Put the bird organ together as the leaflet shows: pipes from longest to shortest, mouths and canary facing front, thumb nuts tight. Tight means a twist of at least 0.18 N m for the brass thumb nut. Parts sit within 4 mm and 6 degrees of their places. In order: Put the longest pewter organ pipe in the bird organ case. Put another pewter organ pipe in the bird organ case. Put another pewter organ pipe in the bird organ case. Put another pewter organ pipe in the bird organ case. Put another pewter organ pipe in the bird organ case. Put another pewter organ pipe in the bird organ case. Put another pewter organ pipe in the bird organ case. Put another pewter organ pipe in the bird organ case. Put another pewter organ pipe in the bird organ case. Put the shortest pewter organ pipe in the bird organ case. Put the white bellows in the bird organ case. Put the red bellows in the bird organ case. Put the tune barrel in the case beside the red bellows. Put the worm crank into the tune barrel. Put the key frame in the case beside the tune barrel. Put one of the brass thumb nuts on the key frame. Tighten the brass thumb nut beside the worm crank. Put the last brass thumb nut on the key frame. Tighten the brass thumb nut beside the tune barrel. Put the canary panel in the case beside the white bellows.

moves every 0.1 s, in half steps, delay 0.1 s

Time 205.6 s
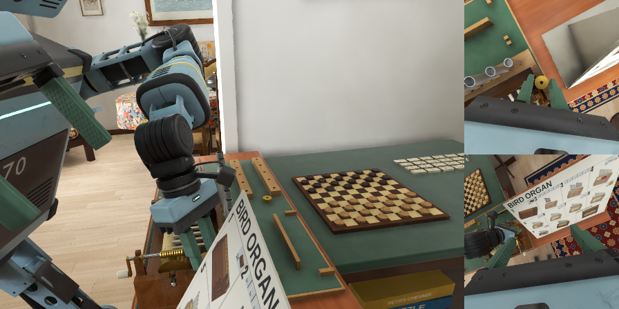C521 R466525306549587507495511401110e403512243 L484588351523596485447499415025e468504431

hold
L500500500500508500500
L500500500500524500500
L500500498500536500500
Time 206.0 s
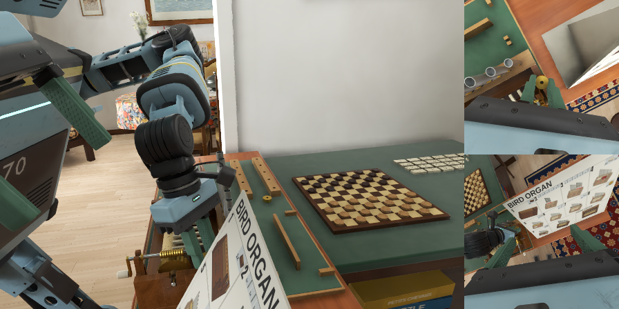C521 R466525306549587507495511401110e403512243 L484588351523596484445499416023e468504432

L500500498500540500500
L500500498500540500500
L500500500500540500500
L500500500500490500500
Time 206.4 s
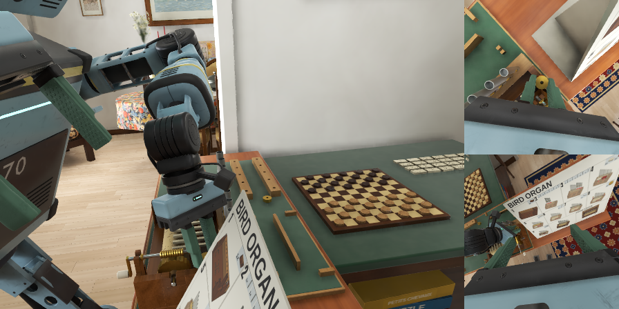C521 R466525307549587507495511401110e403512243 L484588351519596479427499431023e470507435

hold
hold
hold
hold
L500500500500498500510
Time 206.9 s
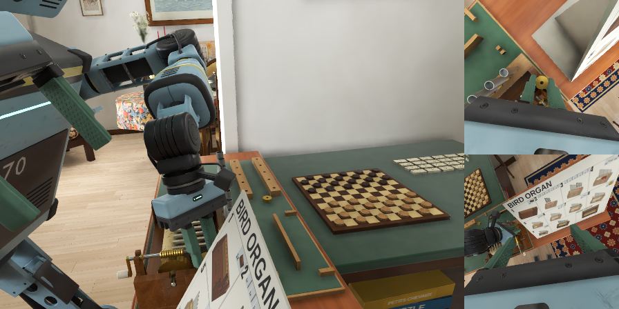C521 R466525306549587507495511401110e403512243 L484588351519596479427499431023e470507435

L500500500500498500508
hold
hold
L500494500
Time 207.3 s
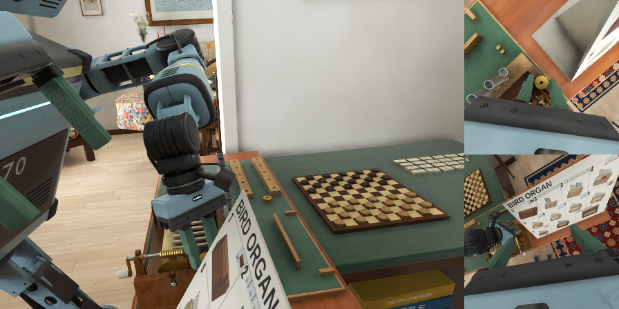C521 R466525306549587507495511401110e403512243 L484588351519596479428499431031e470507435

L500478500500502500500
L504456504500502500509
L515436519502496502500
L530428536504488502500
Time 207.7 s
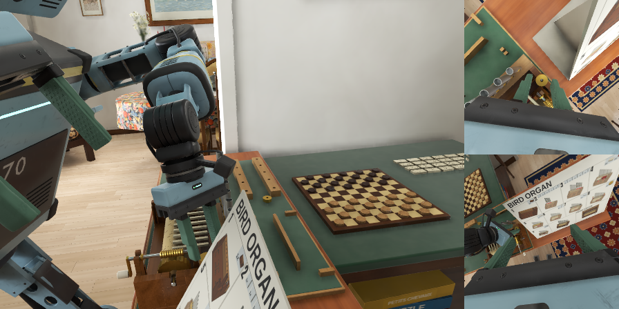C521 R466525306549587507495511401110e403512243 L485581352518596480428499431040e469504436

L551444557504480504500
L563466573504474506500
L566482585506470508500e498488550
L562492589506470508500
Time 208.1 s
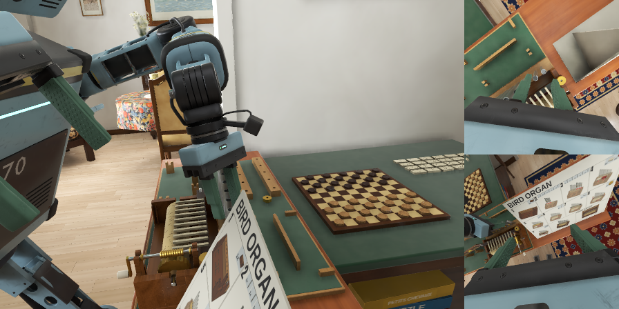C521 R466525306549587507495511401110e403512243 L496570365518597485440499420040e469499445

L552508593506470506500
L541526596506470506500
L531538596504470508500
L526546593504472508500
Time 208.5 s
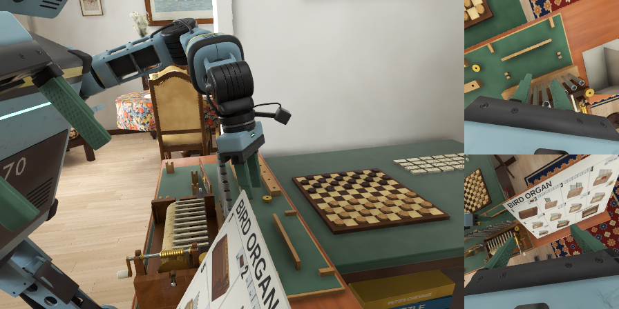C521 R466525306549587507495511401110e403512243 L507573386515599493460499409040e468499457

L524550591504472508500
L522552591504472508500e494522548
L522550591502472508500e492518546
L520552591502472508500e492524544
